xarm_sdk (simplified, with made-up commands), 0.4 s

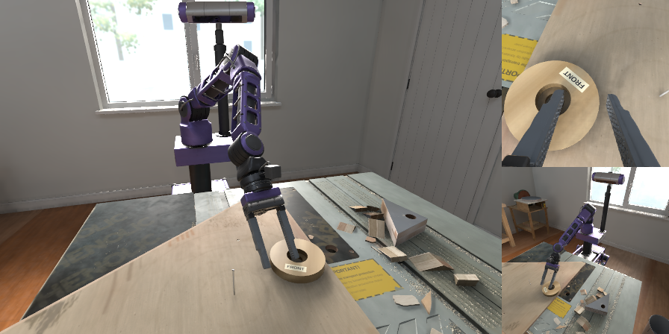R 766 118 36, 69 11 -72, 15 -99 0, 52. Camera 1138 -29 379, -91 22 -36, 24 97 -1
arm.set_servo_cartesian([765.7, 118.4, 35.5, -179.8, -44.3, 8.6])
arm.set_gripper_position(548)

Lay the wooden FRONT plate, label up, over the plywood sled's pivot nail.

arm.set_servo_cartesian([765.6, 118.5, 35.4, -179.7, -44.3, 8.6])
arm.set_gripper_position(123)
